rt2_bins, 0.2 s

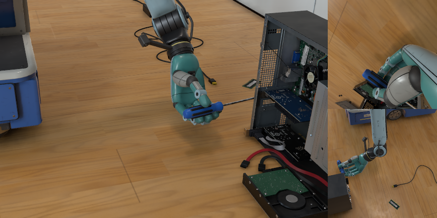R 462 617 92, 99 13 -3, -2 -9 -100, 18, tips 19 38 148, 26 75 149, 4 73 149, -15 71 144, -33 70 130. Camera 1283 236 573, -83 29 -47, 32 95 3

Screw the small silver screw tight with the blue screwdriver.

0 128 127 128 128 128 128 247 128 128 128 128 128 128 128 128 128 128 128 128 128 128 128
